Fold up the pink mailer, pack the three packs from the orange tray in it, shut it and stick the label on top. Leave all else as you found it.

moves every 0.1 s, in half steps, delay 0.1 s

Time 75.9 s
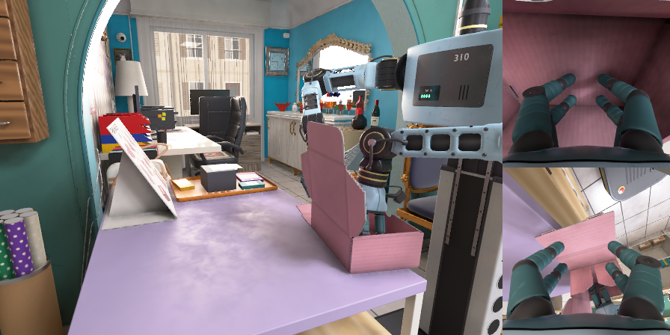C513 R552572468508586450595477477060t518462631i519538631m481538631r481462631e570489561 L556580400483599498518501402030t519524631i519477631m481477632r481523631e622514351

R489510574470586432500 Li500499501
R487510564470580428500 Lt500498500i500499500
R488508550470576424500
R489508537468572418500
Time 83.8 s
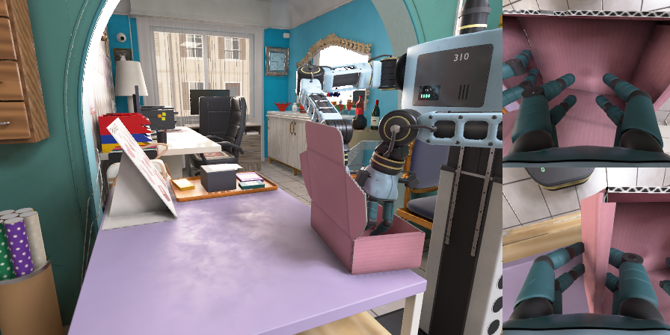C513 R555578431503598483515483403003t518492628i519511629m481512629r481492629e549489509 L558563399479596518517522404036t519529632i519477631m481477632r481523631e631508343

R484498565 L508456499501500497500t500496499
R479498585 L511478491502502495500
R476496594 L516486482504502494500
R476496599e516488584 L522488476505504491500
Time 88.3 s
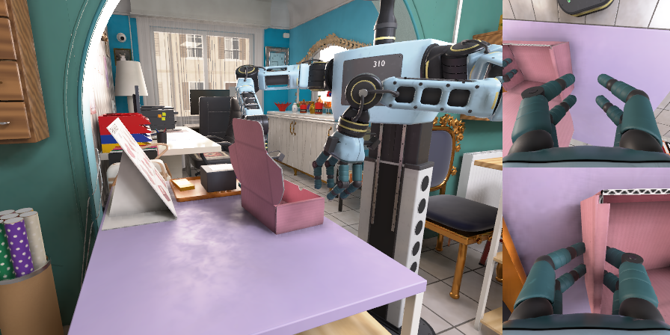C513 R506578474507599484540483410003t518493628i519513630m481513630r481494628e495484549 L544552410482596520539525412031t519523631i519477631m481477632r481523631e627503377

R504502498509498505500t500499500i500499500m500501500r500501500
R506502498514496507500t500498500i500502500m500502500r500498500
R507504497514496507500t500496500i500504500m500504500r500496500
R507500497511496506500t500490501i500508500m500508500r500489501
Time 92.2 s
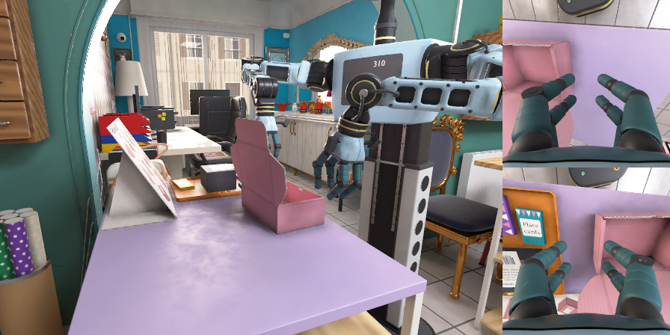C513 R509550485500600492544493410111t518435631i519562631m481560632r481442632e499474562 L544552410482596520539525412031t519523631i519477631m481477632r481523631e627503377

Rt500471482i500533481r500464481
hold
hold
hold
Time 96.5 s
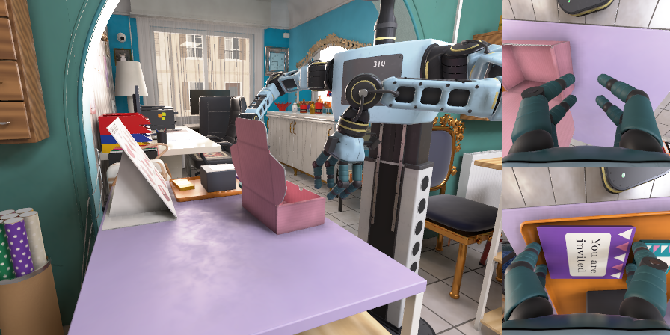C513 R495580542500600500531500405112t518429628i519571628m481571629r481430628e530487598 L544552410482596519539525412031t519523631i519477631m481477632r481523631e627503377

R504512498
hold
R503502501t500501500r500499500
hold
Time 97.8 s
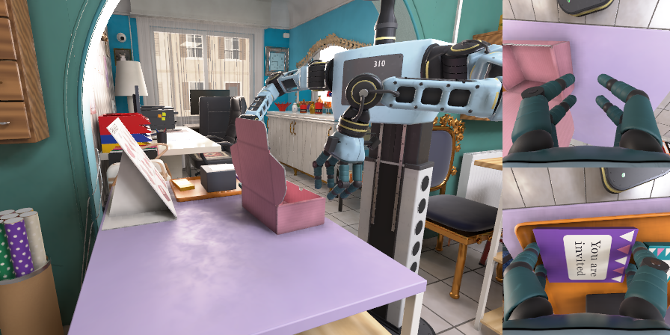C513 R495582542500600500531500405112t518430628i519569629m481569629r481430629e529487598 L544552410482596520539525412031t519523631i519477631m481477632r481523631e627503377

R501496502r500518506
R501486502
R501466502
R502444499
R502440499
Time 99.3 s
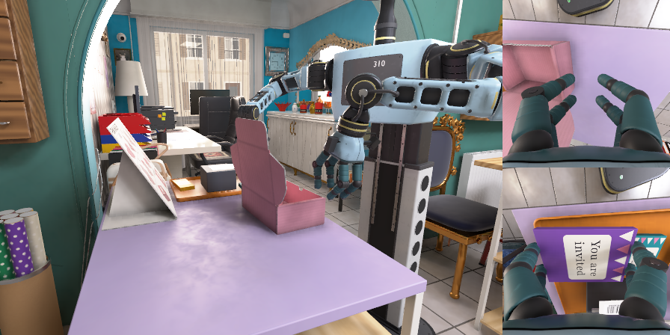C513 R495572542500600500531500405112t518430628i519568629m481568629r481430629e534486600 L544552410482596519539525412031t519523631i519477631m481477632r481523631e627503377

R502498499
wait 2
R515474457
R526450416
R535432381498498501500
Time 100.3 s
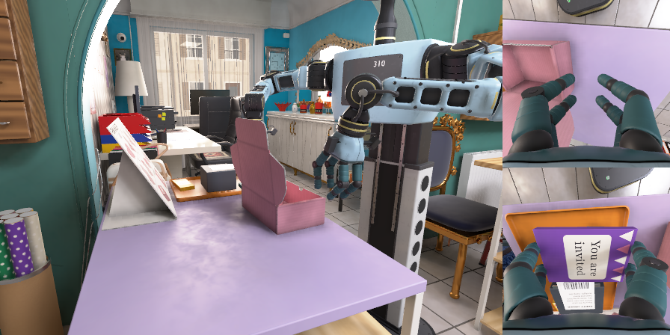C513 R503557514498600500532501405112t518430628i519568629m481568629r481430629e516485588 L544552410482596519539525412031t519523631i519477631m481477632r481523631e627503377

R528450363497496503500e405474381
R527462361495494504500e414470367
R526478359496494506500
R528496358495492509500m500484505r500520506
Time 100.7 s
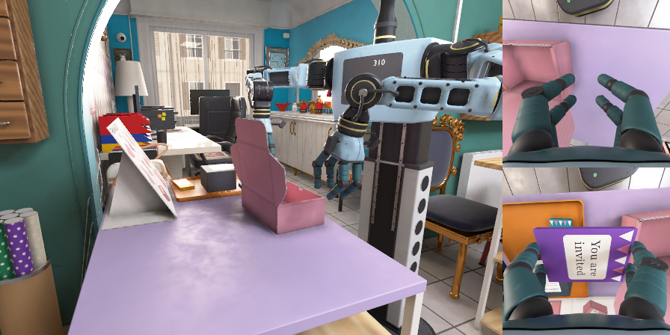C513 R507551494496600499534500406112t518430628i519568629m481568629r481430629e500481566 L544553410482596519539525412031t519523631i519477631m481477632r481523631e627503377

R533514361495492509500
R543526363493490509500
R551534368493490509500e486514348
R558538379493490509500e499518357
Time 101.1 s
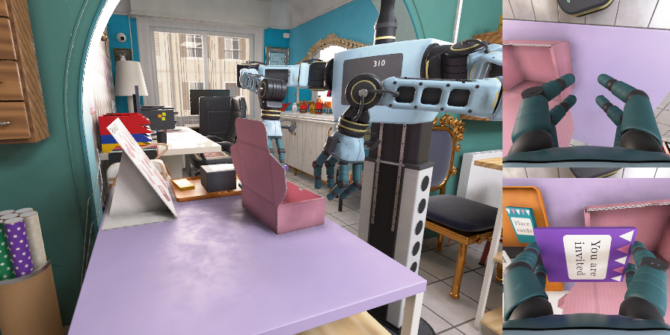C513 R513554468491600497539501408112t518430628i519568629m481568629r481430629e495481540 L544552410482596519539525412031t519523631i519477631m481477632r481523631e627503377

R559544393494492507500e511518370
R547558420498494501500e516536402
R531574448501496493500e514544436
R512588476502498488500e512550462
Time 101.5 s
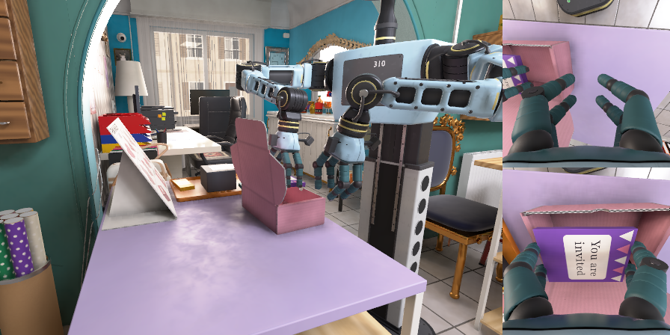C513 R522563452489599497542501409112t518430628i519568629m481568629r481430629e497486521 L544552409481596520539525412031t519523631i519477631m481477632r481523631e627502377

R501596493502500488500
R497582499501500491500
R498564501
R499542503
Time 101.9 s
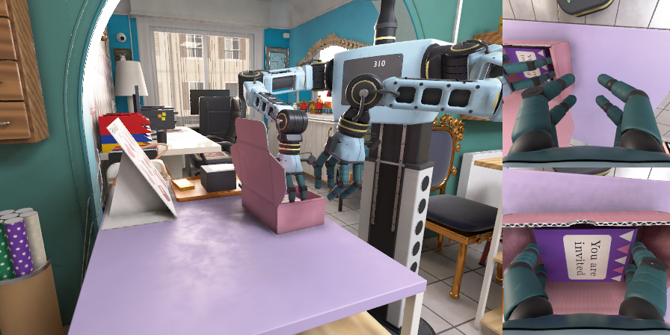C513 R522576451495600498542501409112t518430628i519568629m481568629r481430629e499494518 L544553410482596520539525412031t519523631i519477631m481477632r481523631e627503377

R500526504
hold
R501504502
hold
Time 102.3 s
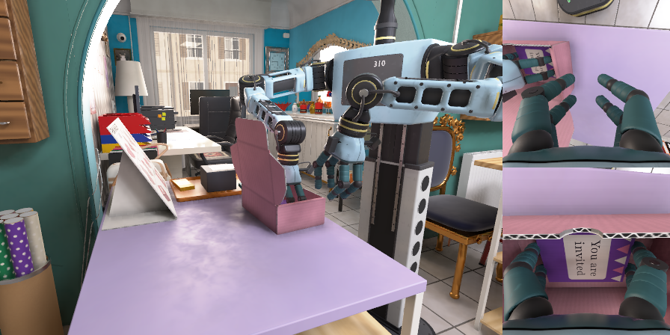C513 R522581451495600498543500410112t518430628i519568629m481568629r481430629e499496518 L544553410482596520539525412031t519523631i519477631m481477632r481523631e627503377

hold
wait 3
R500498504
hold
hold
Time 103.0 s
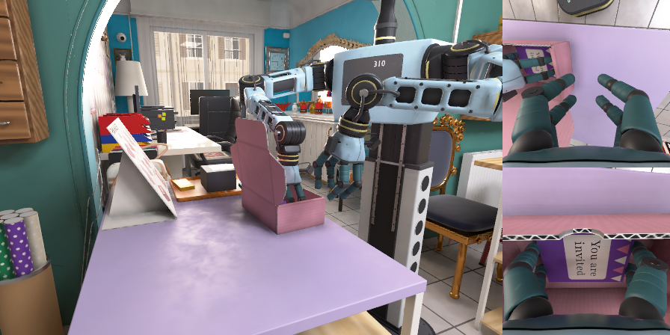C513 R522581451495600498543500410112t518430628i519568629m481568629r481430629e499496518 L544553410482596520539526412031t519523631i519477631m481477632r481523631e627503377

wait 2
Rt500504502i500492503m500493503r500510504
Rt501500500i500501500m500501500r500501500
R502486504t500498499i500502499m500501499r500498499
R502460504i500501499
R503430507499500503500
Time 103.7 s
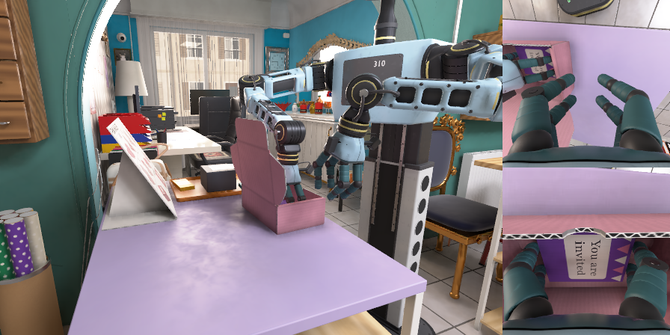C513 R522577451495600498543500410112t519428627i519570628m481569629r481428628e499495518 L544553410482596520539526412031t519523631i519477631m481477632r481523631e627503377

R504406514496500510500i500502499m500503498r500498499
R504398520495500513500t500499500i500503499m500504498e488444524
R500400526495500513500i500503498m500504498e489442531
R488406538t500498500r500498499e491446545 Le498502501
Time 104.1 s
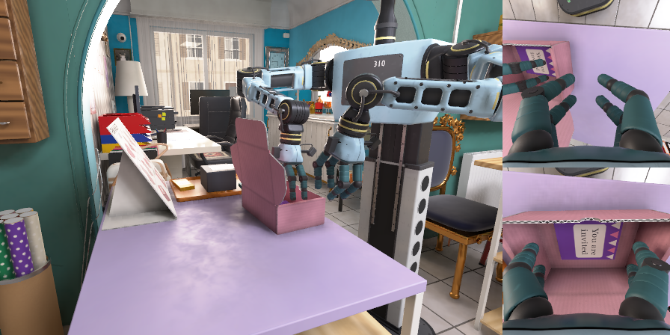C513 R522561454489599494543499410112t518427627i519573627m481573627r481427627e497486523 L544553410482596520539526412031t519523631i519477631m481477632r481523631e627503377

R473410555t500499499i500502499r500499499e490452569
R454414571502498499500e493456592
R441416583503498497500
R429420590505498496500m500501500
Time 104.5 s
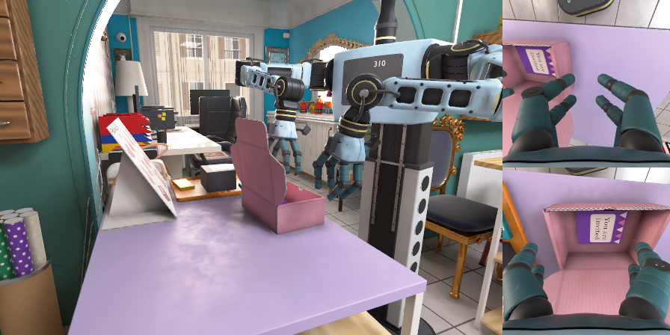C513 R514546466489599494544499410112t518426626i519574626m481573626r481426626e495478537 L544553410482596520539526412031t519523631i519477631m481477632r481523631e627503377

R422424593505498496500
R415430592505498496500
R408440590505498496500
R401450589505498496500
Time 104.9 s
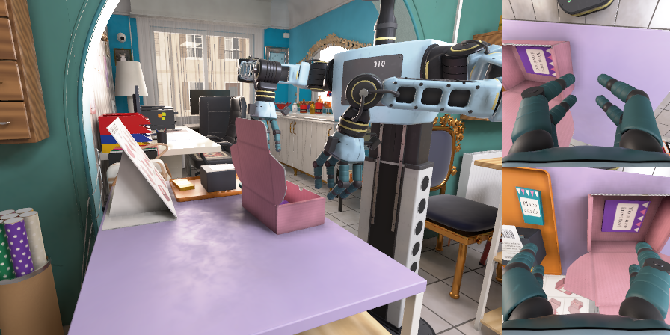C513 R501536479491599495545499411112t518426626i519575626m481574626r481426626e498476557 L544552410481596520539526412031t519523631i519477631m481477632r481523631e627503377

R394462589505498496500e530500576
R389476587503498497500e528502562
R386492584503498497500
R383508579503498497500
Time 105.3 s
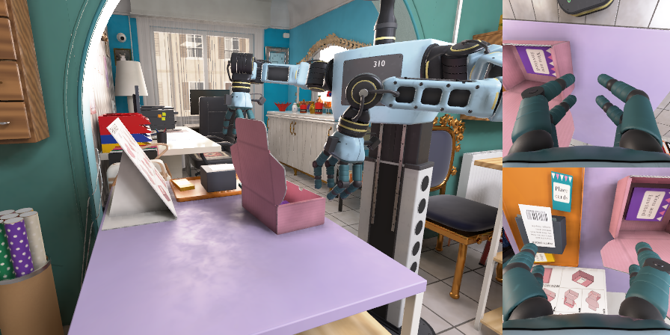C513 R480531494495600496547499412112t518426626i519575626m481574626r481426626e503476570 L544552410482596520539525412031t519523631i519477631m481477632r481523631e627503377

R382522575504498498500
R384538570504498498500
R387552567504498498500
R389566561504498498500
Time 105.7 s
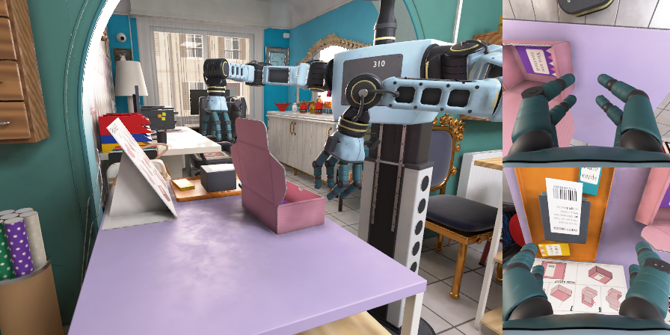C513 R463536504497600497548499412112t518426626i519575626m481574626r481426626e503479572 L544552410482596519539525412031t519523631i519477631m481477632r481523631e627503377

R393576555504498498500
R398586551e477518455
R403594547503498501500e473520446
R408600545503498501500
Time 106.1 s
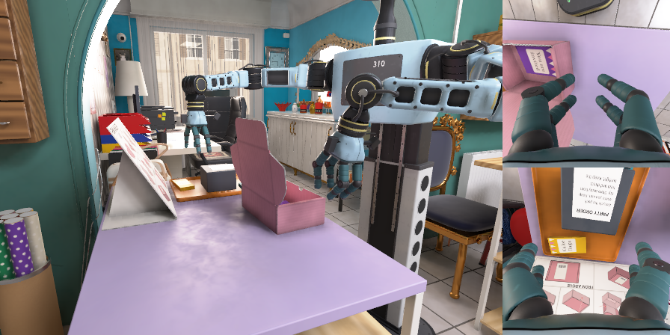C513 R445550513500600499549499413112t518426626i519575626m481574626r481426626e500482565 L544552410482596519539525412031t519523631i519477631m481477632r481523631e627503377

R413606541503498501500
R431590533
R458556520
hold
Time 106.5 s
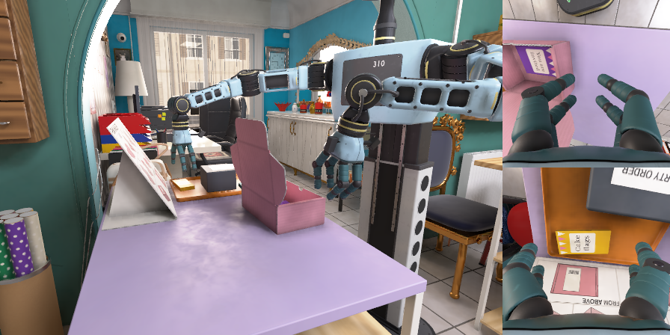C513 R432566518501600499550499413112t518426626i519575626m481574626r481426626e497489554 L543553410482596519539525412031t519523631i519477631m481477632r481523631e627503377

hold
R503500503
R503500501
hold
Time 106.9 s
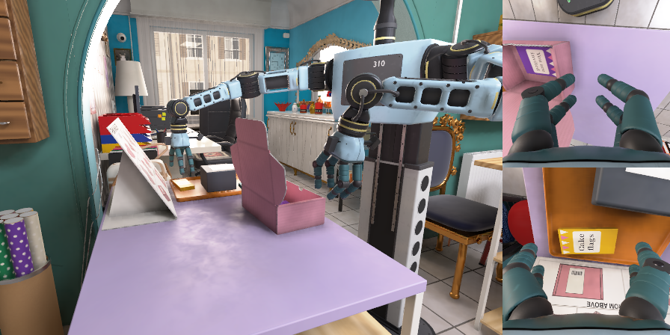C513 R431566518500600500550500413112t518426626i519575626m481574626r481426626e497489553 L544552410482596519539525412031t519523631i519477631m481477632r481523631e627503377

hold
hold
R504498498
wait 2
R506524498t500503502i500495503m500495503r500504502
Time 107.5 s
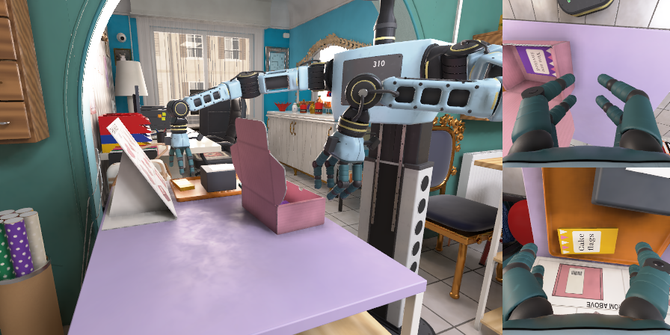C513 R431566518499600500550500413112t518426626i519575626m481574626r481426626e497489553 L544552410482596519539525412031t519523631i519477631m481477632r481523631e627503377

R507548497
R507562497t500503502r500503502
R506560498t500503502r500502502
R506550498t500502501i500494503m500493503r500503502
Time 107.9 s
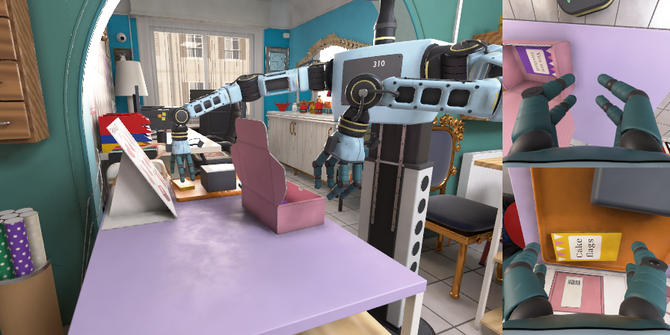C513 R432575518500600500550500413112t518430628i519570629m481570629r481429628e497494550 L544552410482596519539525412031t519523631i519477631m481477632r481523631e627503377

R506540498t500501501i500499500m500499500r500501501
R504528498
R504518498i500502499
Rm500502499
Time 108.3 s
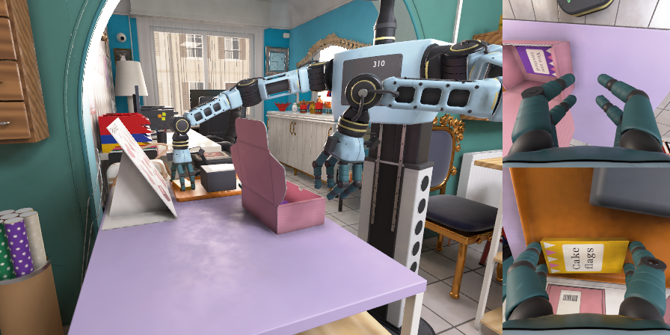C513 R432581517500600500550500413112t518430629i519568629m481568630r481430629e497497548 L544552410482596519539525412031t519523631i519477631m481477632r481523631e627503377

hold
hold
Rt500506502i500495502m500491502r500506502
hold
Rt500505502r500505502
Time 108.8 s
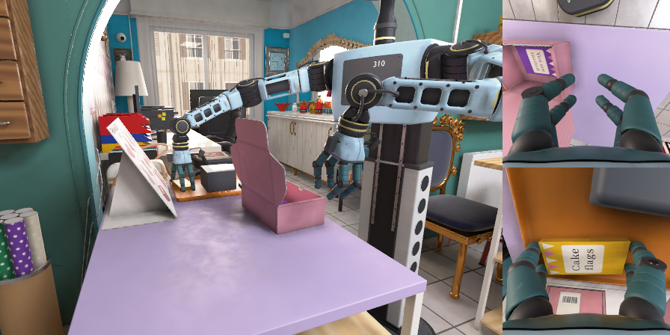C513 R432582517500600500550500413112t518432630i519568630m481566630r481432630e497497548 L544552410482596519539525412031t519523631i519477631m481477632r481523631e627503377

Rm500498501r500502500
Rr500498499
Ri500501500m500496502r500504502
Rt500507502i500494502m500488503r500511504
Rt500512503i500486504m500481504r500518505
Rt500515504i500481505m500476504r500521505
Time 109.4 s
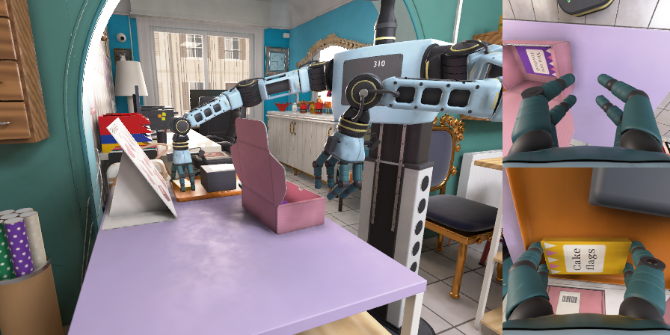C513 R432581517499600500550500413112t518435631i519566631m481564630r481435631e497497548 L544552410482596520539525412031t519523631i519477631m481477632r481523631e627503377

hold
R503496501m500478504
R503486501
R503466501
R503442501
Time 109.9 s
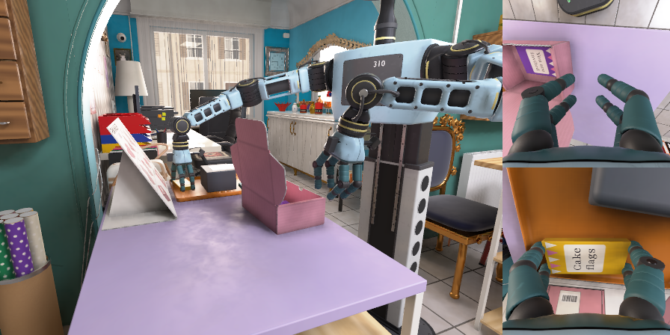C513 R432580517500600500550500413111t519437631i519564631m481563631r481436631e497496549 L543553410482596520539525412031t519523631i519477631m481477632r481523631e627503377

R503438501e499466518
R504456500
hold
hold
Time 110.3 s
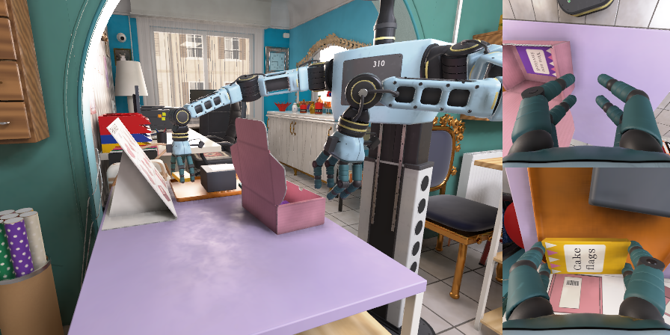C513 R432572517499600500550500413111t519437631i519564631m481563631r481436631e497491552 L544552410482596519539525412031t519523631i519477631m481477632r481523631e627503377

hold
hold
hold
hold
R504498500
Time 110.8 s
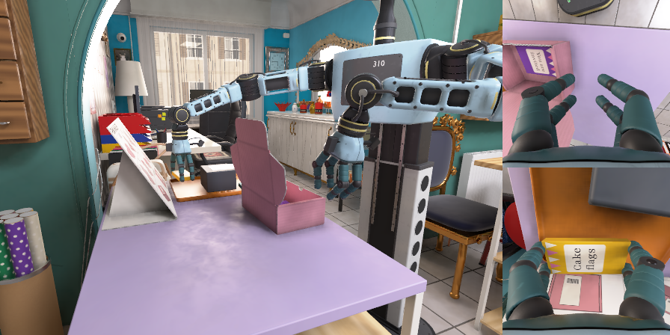C513 R432572517499600500550500413111t519437631i519564631m481563631r481436631e497491552 L544552410482596519539525412031t519523631i519477631m481477632r481523631e627503377

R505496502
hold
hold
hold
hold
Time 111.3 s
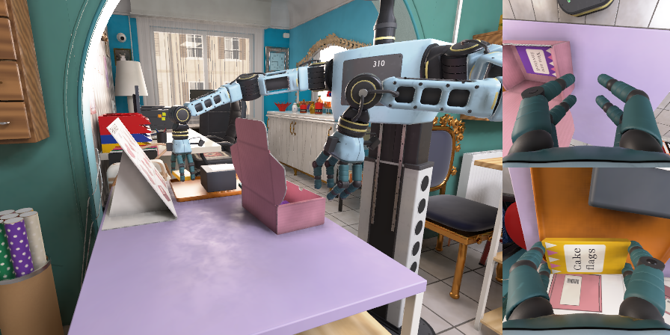C513 R433572517499600500550500413111t519437631i519564631m481563631r481436631e497491553 L544552410482596519539525412031t519523631i519477631m481477632r481523631e627503377

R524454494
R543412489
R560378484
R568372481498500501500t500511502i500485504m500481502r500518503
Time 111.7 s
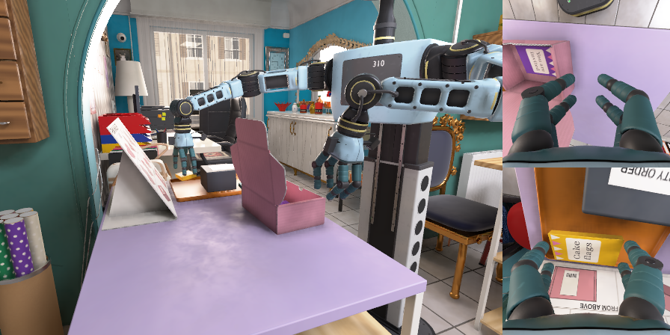C513 R438560516499600500550500413091t519446634i519553634m481548634r481449634e498486560 L543553410482596520539525412031t519523631i519477631m481477632r481523631e627503377

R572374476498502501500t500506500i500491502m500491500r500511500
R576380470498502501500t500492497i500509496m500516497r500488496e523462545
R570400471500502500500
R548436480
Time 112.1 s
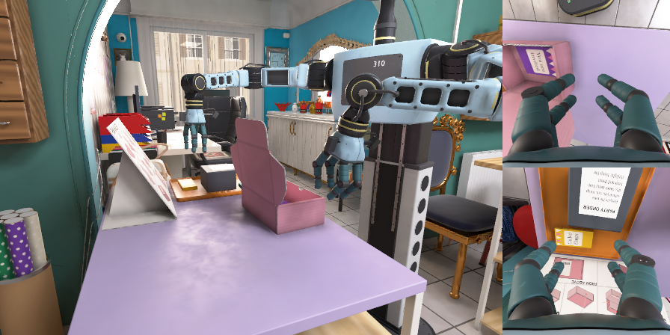C513 R451539511497600499549501413097t519442632i519556633m481555633r481445632e502479570 L544552410482596520539525412031t519523631i519477631m481477632r481523631e627503377

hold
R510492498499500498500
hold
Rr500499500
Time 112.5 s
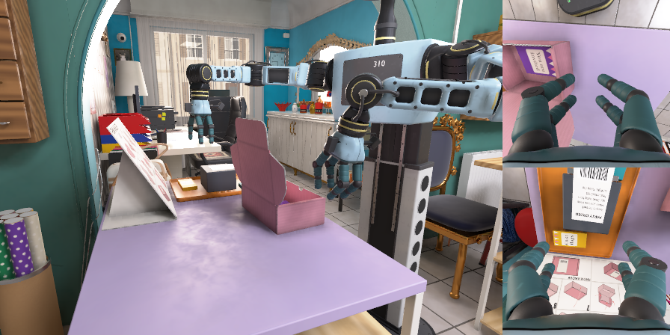C513 R452537510497600499548500413102t519441631i519559631m481559631r481441631e503478571 L543553410482596520539525412031t519523631i519477631m481477632r481523631e627503377

hold
R496504502500502500500t500493499i500508499m500508499r500492499
R472532510501510497500t500489498i500511498m500511498r500489498
R447566518503516497500t500491498
R435596527503516497500m500505498
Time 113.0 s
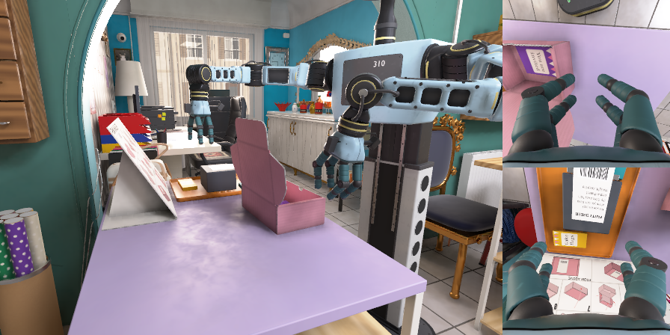C513 R449541512499600499545500411112t519431630i519568630m481568630r481432630e501480568 L544552410481596519539525412031t519523631i519477631m481477632r481523631e627503377

R437612531
R445622534500506500500
R456618534
R473584524499504503500
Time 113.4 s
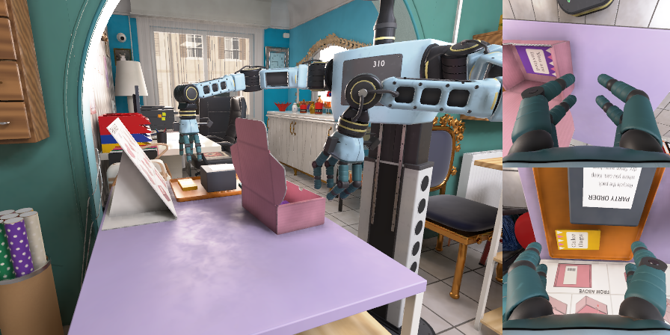C513 R439559516501600500540500409112t519430629i519570629m481570629r481430629e498486560 L543552410482596519539525412031t519523631i519477631m481477632r481523631e627503377

R488542514
hold
hold
R503500501501500502500
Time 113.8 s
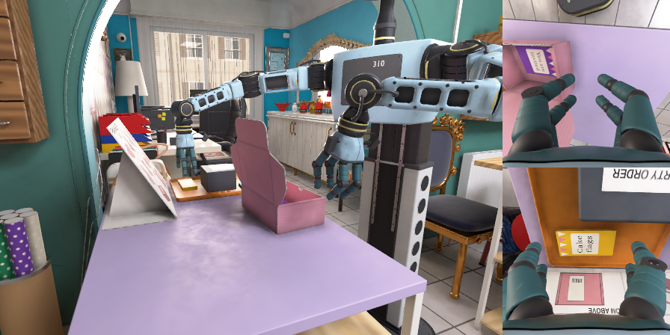C513 R436567518500600500539500408112t519430629i519570629m481570629r481430629e498489559 L544552410482596519539525412031t519523631i519477631m481477632r481523631e627503377

hold
R502516499
R502538499e493512479
R502556499
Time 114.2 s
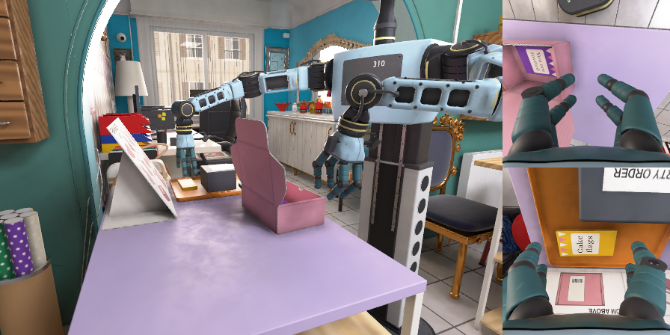C513 R436568518500600500539500408112t519430629i519570629m481570629r481430629e498490558 L544552410482596519539525412031t519523631i519477631m481477632r481523631e627503377

R502562499
R503558501
R503548501
R503532501
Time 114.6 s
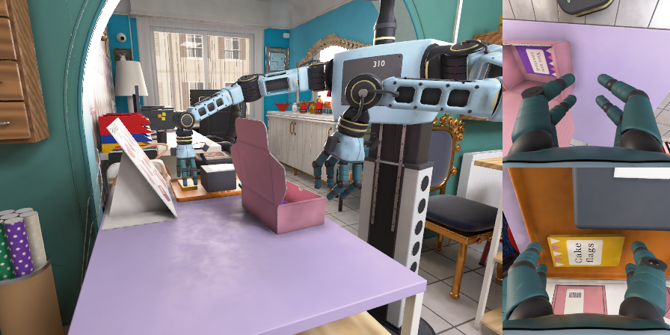C513 R436580518500600500539500408112t519430629i519570629m481570629r481430629e497494554 L543552410482596519539525412031t519523631i519477631m481477632r481523631e627503377

hold
R502504499
hold
Rr500501500
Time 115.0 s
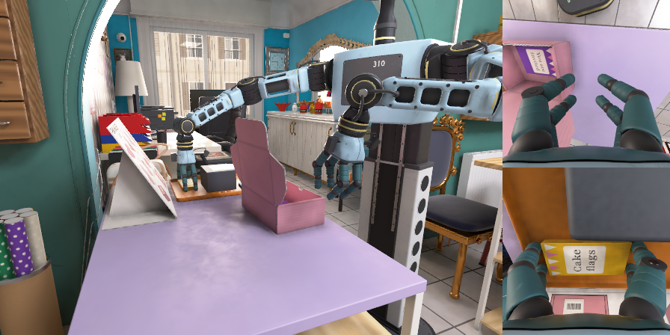C513 R436582518500600500539500408112t519430629i519570629m481570629r481430629e497495553 L544552410482596520539525412031t519523631i519477631m481477632r481523631e627503377

hold
Rt500506502i500494502m500494502r500507502
Rm500490502r500506502
Rr500510502
Rt500508501i500491501
Rt500506502i500497501m500493503r500508503
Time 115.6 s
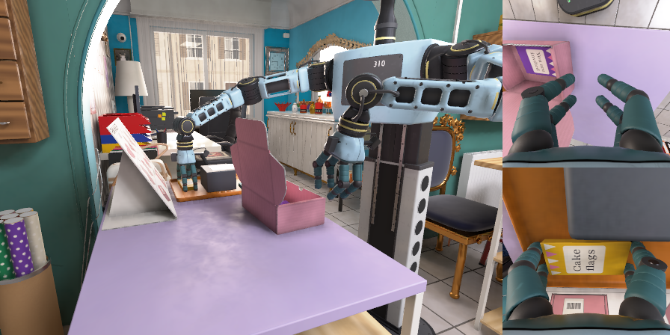C513 R436582518500600500539500408112t519433630i519567630m481565630r481434630e497495553 L544552410482596520539525412031t519523631i519477631m481477632r481523631e627503377

Rt500510504i500490504m500485505r500514505
Rt500513505i500484506m500477506r500521506
Rt500513504i500483505r500520505
R503500501
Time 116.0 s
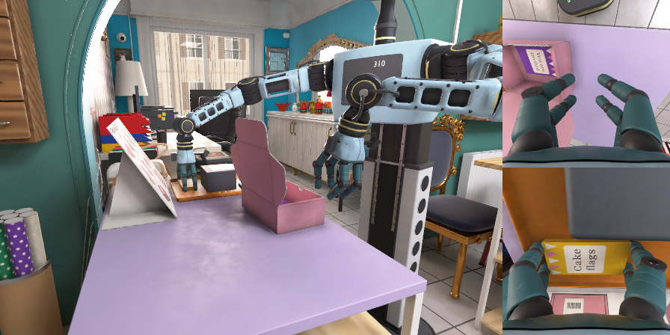C513 R436581518500600500539500408112t519436631i519565631m481564631r481436631e497495553 L544552410481596520539525412031t519523631i519477631m481477632r481523631e627503377

R503490501i500485504m500479505
R503476501
R503450501
R503426501
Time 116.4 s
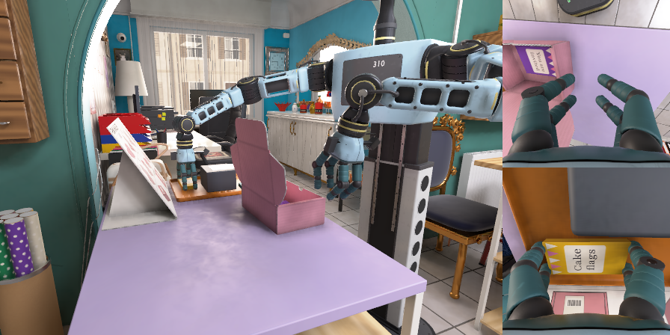C513 R436577518500600500539500408111t519437632i519564631m481564631r481437631e497493554 L543553410482596520539525412031t519523631i519477631m481477632r481523631e627503377

R504410500
R504410500e501460519
R503436501
hold
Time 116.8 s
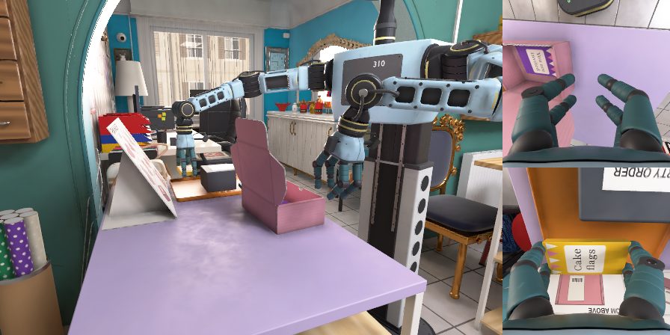C513 R436564518499600500539500408111t519437632i519564631m481564631r481437631e498487559 L544552410482596520539525412031t519523631i519477631m481477632r481523631e627503377

R502490499
hold
hold
R510494498
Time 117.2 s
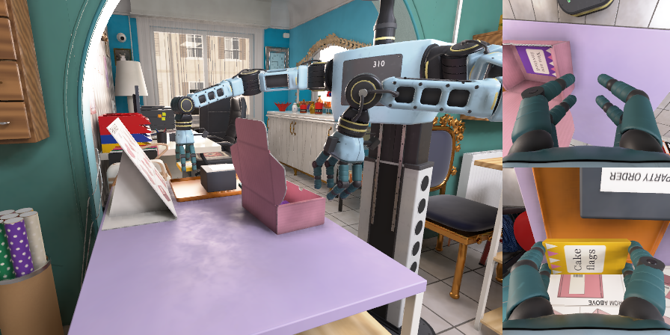C513 R436563518500600500539500408111t519437632i519564631m481564631r481437631e498486559 L543552410482596519539525412031t519523631i519477631m481477632r481523631e627503377

R539468490
R573438478499498503500
R602420469
R615416465497498503500
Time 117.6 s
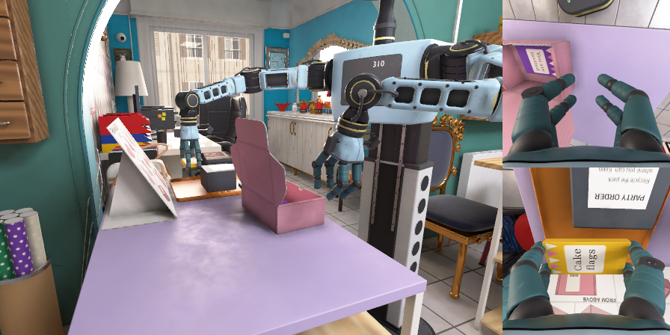C513 R448554514498600499540500408111t519437632i519564631m481564631r481437631e501483567 L544552410482596520539525412031t519523631i519477631m481477632r481523631e627503377

R620426461
R623436457499500503500
R626450450499500503500
R629462446497500503500
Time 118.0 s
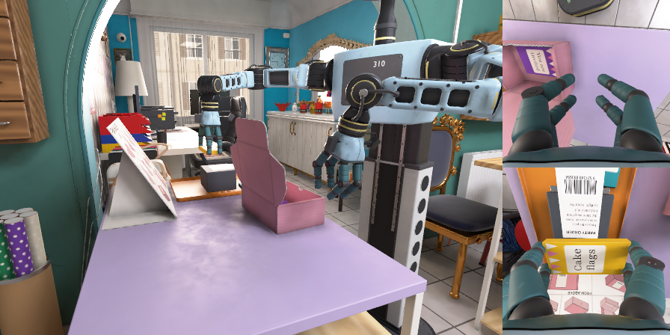C513 R466544508495600499540501408111t519437632i519564631m481564631r481437631e506481576 L544552410482596520539525412031t519523631i519477631m481477632r481523631e627503377

R628476438496498502500
R628488432496498502500e489488479
R622504423499498503500
R617514417499498503500
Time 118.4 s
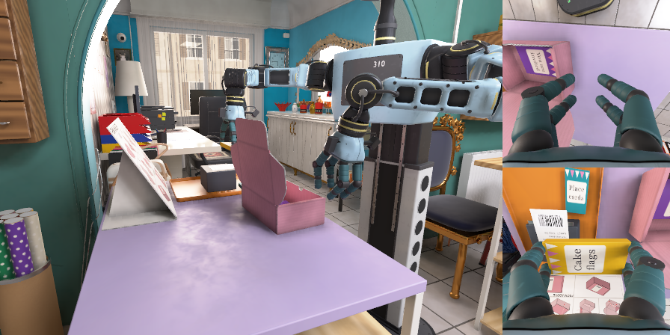C513 R489542496492600497541501409111t519437632i519564631m481564631r481437631e505480574 L544552410482596519539525412031t519523631i519477631m481477632r481523631e627504377

R609524409497498503500
R604532401
R595538395496498502500
R588540390496498502500
